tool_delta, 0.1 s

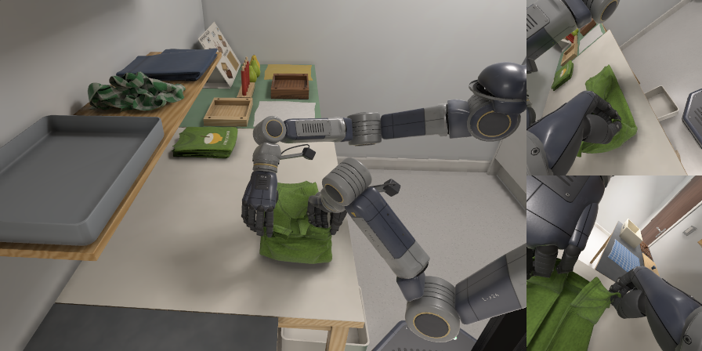R -3 589 613, -3 99 -14, -16 -15 -98, 0, tips 14 53 119, 23 58 126, 3 56 126, -13 49 122, -28 51 109. L 152 588 604, 1 100 -8, 7 -8 -99, 0, tips 18 -46 122, 21 -58 127, 3 -51 124, -13 -49 122, -28 -51 109. Base. Camera 1505, -1 57 82, 100 2 0

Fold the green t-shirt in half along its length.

R497486494498500501500t506523486i497475489m501487493r500500500l500500500 L502486494499500499500t503469482i498526489m501508496r500500500l500500500 B500500500
